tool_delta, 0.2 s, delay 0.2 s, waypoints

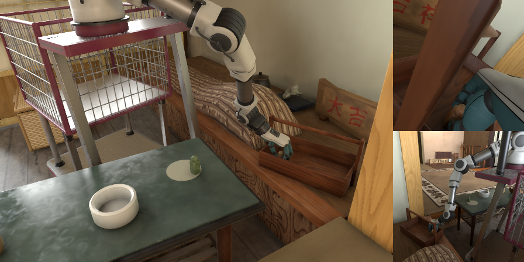R 308 677 985, 16 99 1, 88 -14 -46, 19, tips 15 26 124, 21 60 126, 4 61 126, -12 53 122. Camera 1002, -3 48 88, 100 6 0

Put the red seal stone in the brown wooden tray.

R499498502499501499515t500492500i500512500m500510500r500515500
